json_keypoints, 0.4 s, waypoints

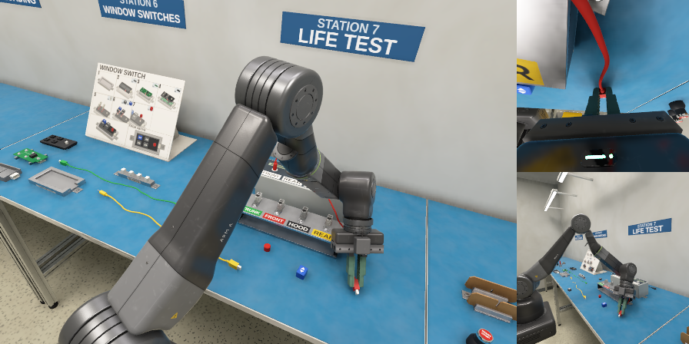R 459 -305 872, -48 -24 -84, 42 -91 1, 11. Base. Camera -61 -261 1498, 75 32 -57, 42 -91 4
{"arm": {"points": [517.1, -276.7, 973.5, 452.9, -291.1, 871.9, 465.9, -319.0, 872.4]}, "base": [0.0, 0.0, 0.000]}

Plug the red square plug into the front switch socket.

{"arm": {"points": [472.8, -231.6, 1045.9, 463.1, -259.6, 929.2, 475.2, -275.3, 933.7]}, "base": [-0.1, 0.1, 0.000]}
